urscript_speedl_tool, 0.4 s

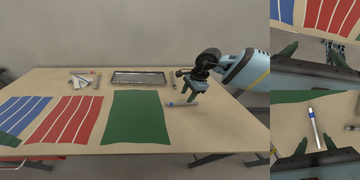R 279 357 335, -1 100 0, -7 0 100, 55. L -404 285 85, 0 100 0, 100 0 0, 110. Base. Head 0 43. Camera 1286, 0 68 73, 100 0 0

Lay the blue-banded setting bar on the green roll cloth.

speedl(in_tool([0.000, 0.003, 0.029, 0.00, 0.00, 0.00]), a=5) # right
rq_move(163) # right
speedl(in_tool([0.000, 0.000, 0.000, 0.00, 0.00, 0.00]), a=5) # left
rq_move(0) # left
set_base([0.000, 0.000, 0.000])
set_head([0.00, 0.00])
